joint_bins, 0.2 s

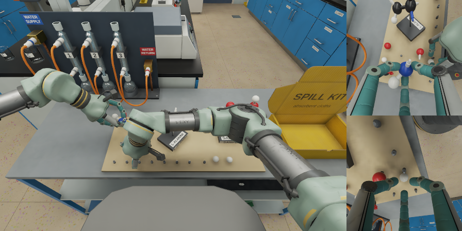R joints 68 1 -89 100 -150 95 124, 403 150 819, 12 27 -96, -59 80 15, 28, tips 0 -23 145, 19 11 145, -18 11 145. L joints 72 58 -78 108 -106 71 -116, 500 202 911, 18 -51 -84, -81 -57 17, 25, tips 0 25 146, 17 -8 144, -17 -8 145. Torso joints 353. Base. Head 0 48. Camera 105 3 1386, 66 0 -75, 0 -100 0

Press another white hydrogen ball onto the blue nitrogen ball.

123 127 126 121 125 123 126 58 128 123 130 134 132 130 122 132 130 128 128 128 128 128 128 128 17 128 128 128 128 128 128 128 128 128 128 128 128 128 128 128
